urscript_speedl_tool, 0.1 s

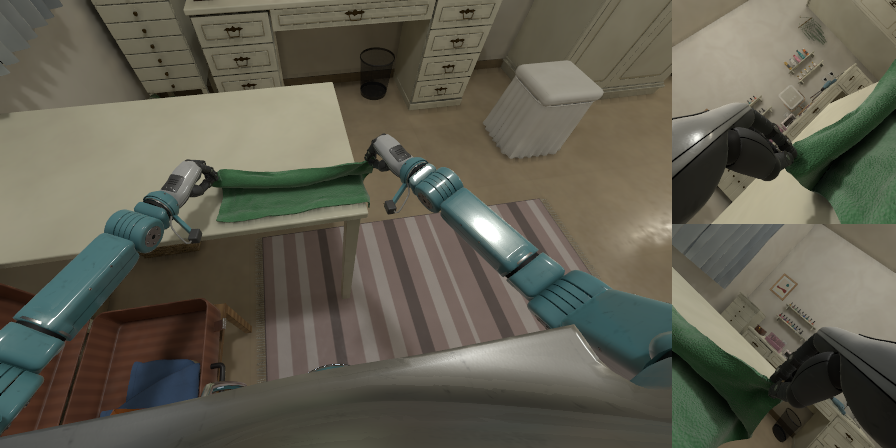R 87 510 513, -30 78 55, -37 -63 69, 0, tips 15 38 125, 21 50 126, 4 47 124. L -305 526 454, 14 78 61, -17 63 -76, 0, tips 15 -51 120, 22 -54 124, 3 -52 123. Base. Head -10 58. Camera 1391, 0 85 53, 100 0 0

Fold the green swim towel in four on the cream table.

speedl(in_tool([0.022, -0.068, -0.006, 0.00, 0.00, 0.00]), a=5) # right
rq_move(255) # right
set_thumb([0.000, 0.000, 0.000]) # right
set_index([0.000, 0.000, 0.000]) # right
set_middle([0.000, 0.000, 0.000]) # right
speedl(in_tool([0.009, 0.055, -0.004, 0.13, 0.02, 0.06]), a=5) # left
rq_move(255) # left
set_thumb([0.000, 0.000, 0.000]) # left
set_index([0.000, 0.000, 0.000]) # left
set_middle([0.000, 0.000, 0.000]) # left
set_base([0.000, 0.000, 0.00])
set_head([0.00, 0.00])
